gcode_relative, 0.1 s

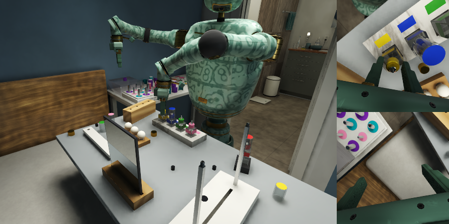R 377 -465 1055, -1 0 -100, 42 91 0, 110. L 368 -68 884, 1 0 -100, 72 69 1, 36. Base. Camera 946 617 1275, -61 -68 -41, -75 66 2

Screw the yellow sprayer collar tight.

T2 G91 G1 X0.2 Y0.5 Z-0.3 A0.0 B0.0 C0.2 S0.0
